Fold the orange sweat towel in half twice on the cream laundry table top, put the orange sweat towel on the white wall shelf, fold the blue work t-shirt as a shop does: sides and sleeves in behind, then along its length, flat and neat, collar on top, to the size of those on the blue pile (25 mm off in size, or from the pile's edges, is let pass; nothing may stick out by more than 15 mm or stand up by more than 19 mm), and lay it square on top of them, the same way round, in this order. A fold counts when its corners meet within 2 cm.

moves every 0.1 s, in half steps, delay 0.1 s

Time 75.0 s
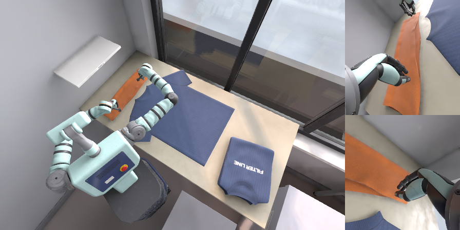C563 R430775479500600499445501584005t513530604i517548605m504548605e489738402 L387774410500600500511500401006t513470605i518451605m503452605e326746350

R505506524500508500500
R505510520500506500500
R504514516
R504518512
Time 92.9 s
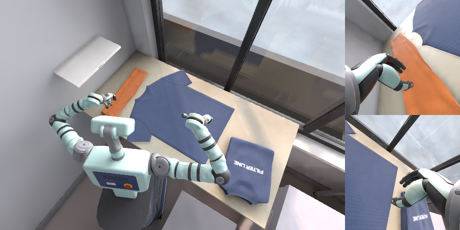C563 R537727352500600500581500559043t513512604i518567605m503567605e550719281 L381767418500600500466500406035t513485605i518436605m503437605e306745370

L454498487500492500500 B500498479
L455496487500492500500 B501497480
L461498488501492502500 B501498482
L466498490499492503500 B500498484
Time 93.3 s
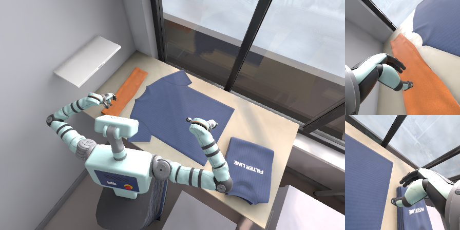C563 R543727344500600500584500554043t513512604i518567605m503567605e551719272 L382767418501600501465501406035t513485605i518436605m503437605e306740368

L467498492498494501500 B500498486
L473496491500496500500 B500499488
L479496495 B500499491
L485498496500498500500 B500499494
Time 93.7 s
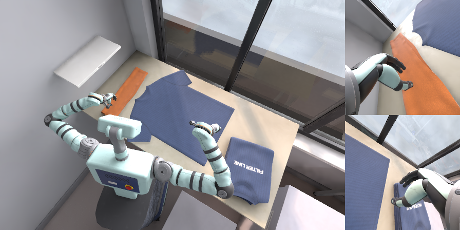C563 R546727339500600500587500550043t513512604i518567605m503567605e551719266 L382767417500600500465500406035t513485605i518436605m503437605e306736366

hold
hold
hold
B500500499
B500499491
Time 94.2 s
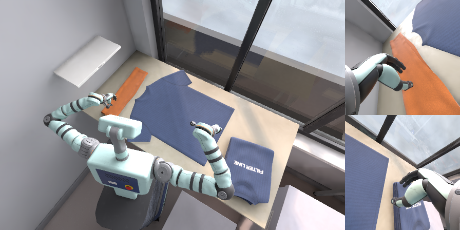C563 R547727338500600500587500549043t513512604i518567605m503567605e551719265 L382767418500600500465500406035t513485605i518436605m503437605e306734365

B501497477
B502495462
B502493450
B502492440
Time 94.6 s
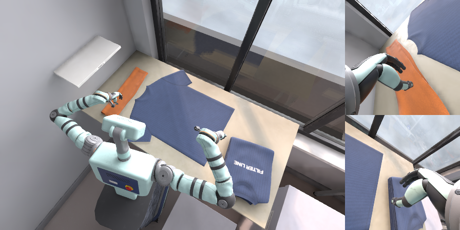C563 R553727327500600500591500542043t513512604i518567605m503567605e551719256 L396767421500600500457500410035t513485605i518436605m503437605e314734373

B502491434
B502491431
B502491431
B502492436
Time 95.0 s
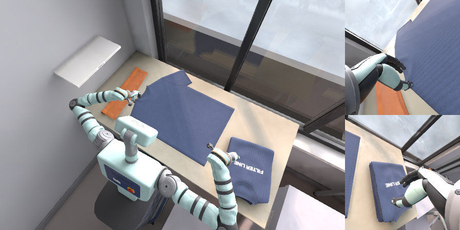C563 R564727298500600500597500522043t513512604i518567605m503567605e548719230 L430767422500600500440500420035t513485605i518436605m503437605e338734392

B502493444
B501494455
B501495469
B501498484
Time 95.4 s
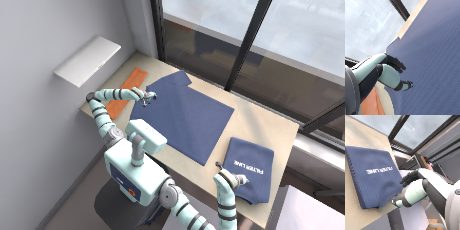C563 R569727274500600500600500507043t513512604i518567605m503567605e541719208 L455767418500600500428500431035t513485605i518436605m503437605e362734404

hold
hold
hold
hold
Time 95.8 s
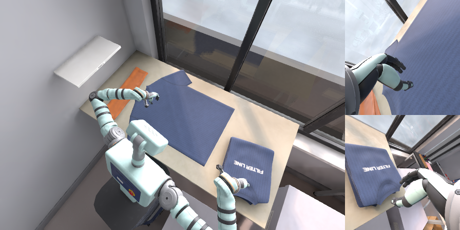C563 R569727272500600500600500505043t513512604i518567605m503567605e540719205 L458767418500600500427500432035t513485605i518436605m503437605e367734405

hold
hold
hold
L487498522500498500500
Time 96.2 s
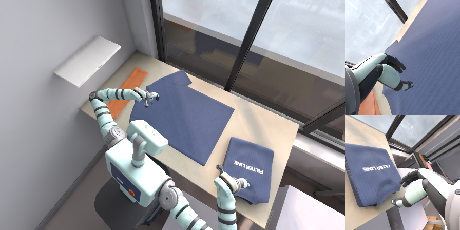C563 R569727272500600500600500505043t513512604i518567605m503567605e540719205 L458767418500600500427500432035t513485605i518436605m503437605e367734405

L477498547500496500500
L473496558500494500500
L470496562500494500500
L468498565502492499500
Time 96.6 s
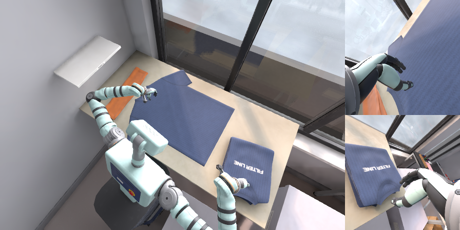C563 R569727272500600500600500505043t513512604i518567605m503567605e540719205 L453767428500600500429500430035t513485605i518436605m503437605e363732403

L467498568502492499500
L466498571500492500500
L465496573500492500500
L464496576503492501500
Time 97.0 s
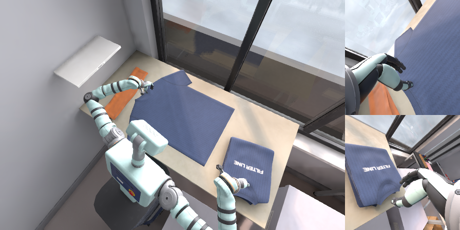C563 R569727272500600500600500505043t513512604i518567605m503567605e540719205 L446767444500600499433499426035t513485605i518436605m503437605e361731401

L464496576503492501500
L464498576502492499500
L465498578502492499500
L464498576503492501500
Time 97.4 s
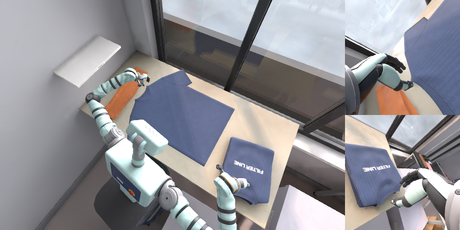C563 R569727272500600500600500505043t513512604i518567605m503567605e540719205 L438767461501600499438500422035t513485605i518436605m503437605e362734402

L466498575503492501500
L468502574503492501500
L469506572503492501500
L469512569504494498500
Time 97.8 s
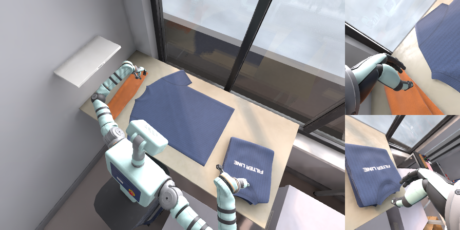C563 R569727272500600500600500505043t513512604i518567605m503567605e540719205 L431768479501600500442500418035t513485605i518436605m503437605e367740406

L470516566504494498500
L470518562504494500500
L473520558504494500500
L476520555503494501500
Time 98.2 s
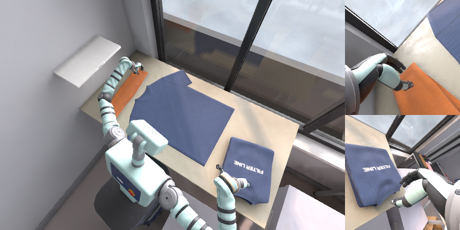C563 R569727272500600500600500505043t513512604i518567605m503567605e540719205 L424772493502600501446502416035t513485605i518436605m503437605e376745410

L481518547503496501500
L491508527
L498500505503498501500
hold
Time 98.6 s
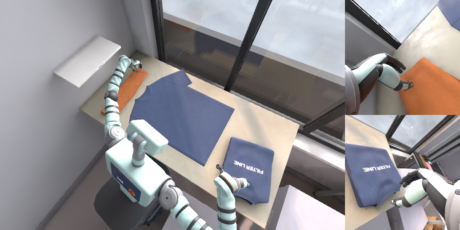C563 R569727272500600500600500505043t513512604i518567605m503567605e540719205 L420776502502600501448502415035t513485605i518436605m503437605e386746413

hold
hold
hold
L503496496
hold
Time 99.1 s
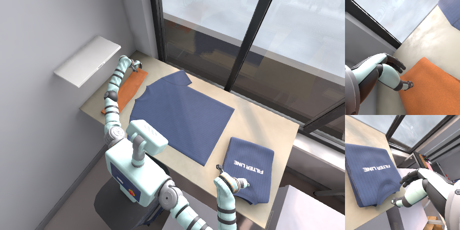C563 R569727272500600500600500505043t513512604i518567605m503567605e540719205 L420776502502600502448502414035t513485605i518436605m503437605e385746413

L500496496
L500496496
hold
hold
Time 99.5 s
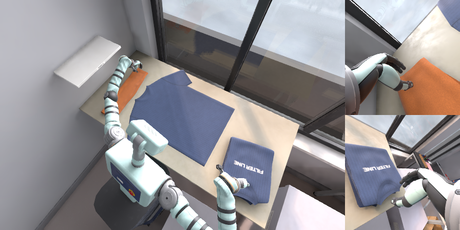C563 R569727272500600500600500505043t513512604i518567605m503567605e540719205 L421776502502600502448502414035t513485605i518436605m503437605e385746413

L499504498
L500512500502500499500
L502516499
L502516499
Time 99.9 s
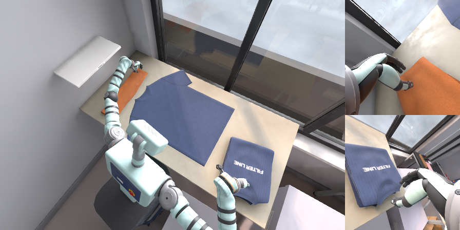C563 R569727272500600500600500505043t513512604i518567605m503567605e540719205 L421778502502600503448503414035t513485605i518436605m503437605e385747413

L500516500502500499500
L500514500
L499506498
hold
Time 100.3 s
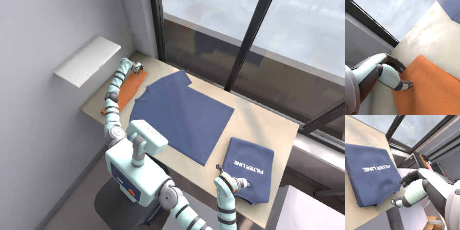C563 R569727272500600500600500505043t513512604i518567605m503567605e540719205 L421782503502600503448504415036t513485605i518436605m503437605e385749413

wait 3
L499498498
L499500498
hold
L498500496
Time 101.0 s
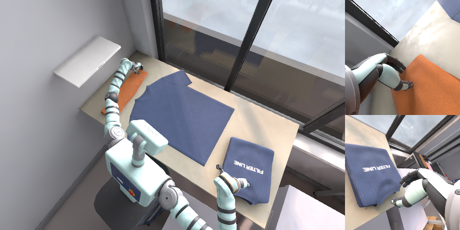C563 R569727272500600500600500505043t513512604i518567605m503567605e540719205 L421782503502600503448504415036t513485605i518436605m503437605e385749413

hold
hold
L499500498t500501500
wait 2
L499500498
L499502498
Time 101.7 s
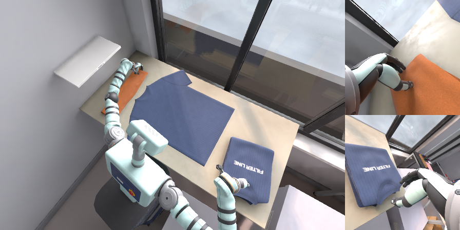C563 R569727272500600500600500505043t513512604i518567605m503567605e540719205 L421783503502600503448504415036t513485604i518436605m503437605e385750413

Lm500499500
hold
Li500500501
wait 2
L498500496t500496499i500504499m500501500
Lt501486497i500510498m500505499
L498502496t502474493i499517495m500509498
L497502495t504465485i499523491m500513496
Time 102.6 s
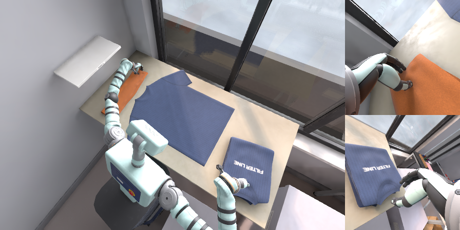C563 R569727272500600500600500505043t513512604i518567605m503567605e540719205 L421783502502600503448504414029t513481604i518440605m503438605e385750413

Lt504471486i499520492m501512496
L498498496t502482492i500514495m501508498
L497500495t502485494i501514496
Lt502488495i501512497m500503500
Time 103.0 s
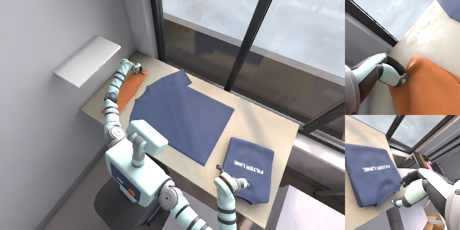C563 R569727272500600500600500505043t513512604i518567605m503567605e540719205 L421783502502600503448504415002t514464600i517450603m504449602e384750412

L498502496t501488495m500504500
L497504495t500491497i499510497
hold
L497502495t500491497
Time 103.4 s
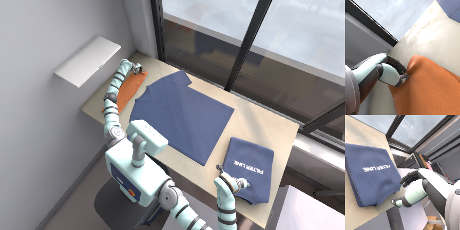C563 R569727272500600500600500505043t513512604i518567605m503567605e540719205 L421783501502600504448504415003t515465601i518450604m504449604e383750412

Lt501483492i499516494m500507498
L496504497t501482491i499517493
L496504496t503474485i499522489m500511496
Lt503472483i499524488m500511495
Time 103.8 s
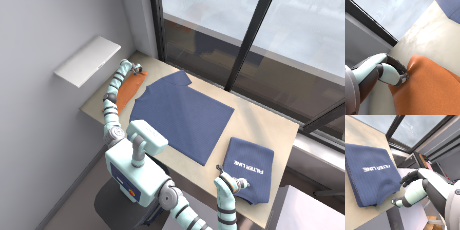C563 R569727272500600500600500505043t513512604i518567605m503567605e540719205 L420783501502600504448504415002t515464602i518450604m504450604e382750412

L496504496t503471482m500511495
L496504496i499525487
Lm500511495
Lt504471481i499526487
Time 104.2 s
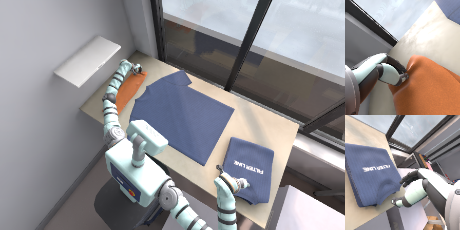C563 R569727272500600500600500505043t513512604i518567605m503567605e540719205 L420783500502600504448504415000t514463602i517450605m504451604e381750412

L498502496m501511495
Lm501511495
Li498526486m501512494
Lt504469480
Li498527486
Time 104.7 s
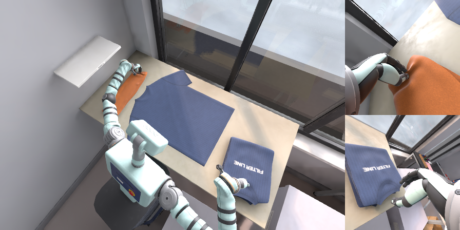C563 R569727272500600500600500505043t513512604i518567605m503567605e540719205 L420783500502600504448504414000t515464602i518451605m504453604e381750411

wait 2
L499496498
L498486496
L496480496
L497476495
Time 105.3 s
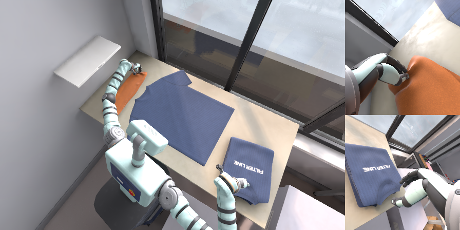C563 R569727272500600500600500505043t513512604i518567605m503567605e540719205 L420781500502600503448504414000t515464602i518451605m504453604e381750412

L496472493502500499500
L496472491504500498500
L495474489505500497500
L494474487505500497500
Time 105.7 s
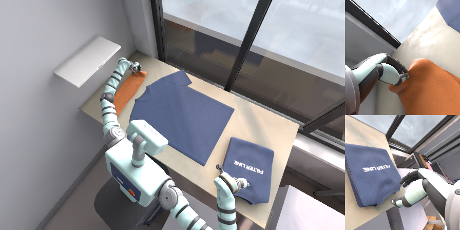C563 R569727272500600500600500505043t513512604i518567605m503567605e540719205 L419776499503600505448506415000t515464602i518451605m504453604e378748411

L493474486505500497500
L493478486504500496500
L493480486504500496500
L493482486504500496500
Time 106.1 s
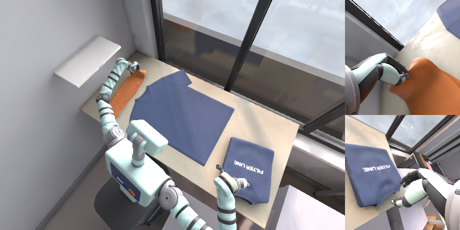C563 R569727272500600500600500505043t513512604i518567605m503567605e540719205 L418772496506599509449511415000t515464602i518451605m504453604e372746409

L496488491
hold
hold
hold
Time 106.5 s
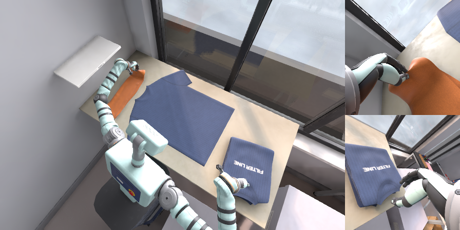C563 R569727272500600500600500505043t513512604i518567605m503567605e540719205 L417770495507599511449513415000t515464602i518451605m504453604e369745407

hold
L498496496
hold
L498498496
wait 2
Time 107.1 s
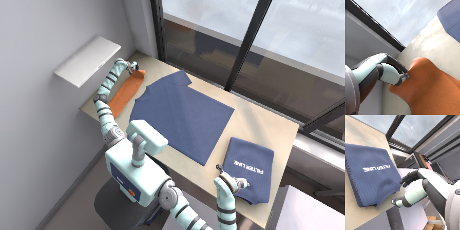C563 R569727272500600500600500505043t513512604i518567605m503567605e540719205 L417770495507599511449513415000t515464602i518451605m504453604e369745407

hold
L492488484502500499500
L485478470504500498500
L479474463505500497500
L479474462505500497500
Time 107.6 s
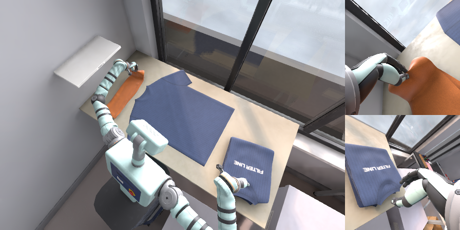C563 R569727272500600500600500505043t513512604i518567605m503567605e540719205 L416768492507599512449514415000t515464602i518451605m504453604e365742405

L479476459504500498500
L480478456504500498500
L484482454503502496500e462480463
L482484451503502496500
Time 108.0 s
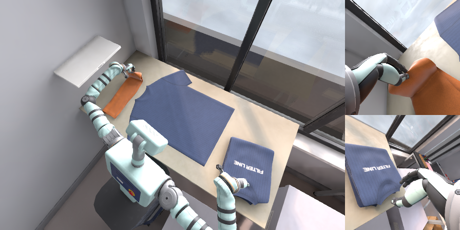C563 R569727272500600500600500505043t513512604i518567605m503567605e540719205 L412764484509598517449519416000t515464602i518451605m504453604e355732397

L475486450503500496500
L472486449503500496500
L472488449505500497500
L471488447505500497500
